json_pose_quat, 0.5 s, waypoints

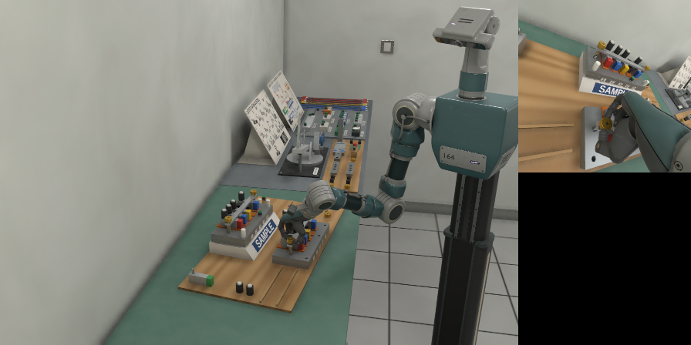R 366 -395 83, 4 0 -100, -14 -99 -1, 12, tips 16 29 106, 17 67 108, 7 45 62, -10 43 56, -22 42 51. Base. Camera 1581 572 959, -69 -62 -38, -67 74 -1
{"arm": {"position": [0.366, -0.395, 0.083], "rotation": [0.002, -0.997, 0.072, -0.021], "gripper": 0.012, "thumb": [0.016, 0.029, 0.106], "index": [0.017, 0.067, 0.108], "middle": [0.007, 0.045, 0.062], "ring": [-0.010, 0.043, 0.056], "little": [-0.022, 0.042, 0.051]}, "base": [0.000, 0.000, 0.000]}

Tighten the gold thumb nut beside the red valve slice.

{"arm": {"position": [0.365, -0.398, 0.083], "rotation": [-0.004, -0.954, -0.297, -0.022], "gripper": 0.018, "thumb": [0.016, 0.025, 0.106], "index": [0.017, 0.070, 0.108], "middle": [0.007, 0.044, 0.069], "ring": [-0.010, 0.042, 0.060], "little": [-0.022, 0.041, 0.055]}}
